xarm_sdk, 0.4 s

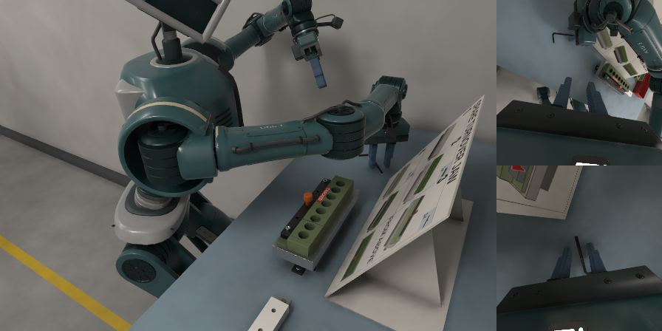R 520 73 20, 0 0 -100, -100 -9 0, 30. L 366 148 224, 28 -46 -84, -19 -88 43, 30. Base. Camera 232 -778 586, -7 83 -55, 100 4 -6
right.set_servo_cartesian([520.2, 72.6, 19.5, -179.9, -0.2, -84.7])
right.set_gripper_position(232)
left.set_servo_cartesian([365.5, 148.3, 223.9, 153.0, -19.5, -2.2])
left.set_gripper_position(229)
base.move(0.0, 0.0, 0.0)

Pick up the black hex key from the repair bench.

right.set_servo_cartesian([520.5, 72.5, 10.1, -179.9, -0.1, -84.7])
base.move(0.0, 0.1, 0.0)
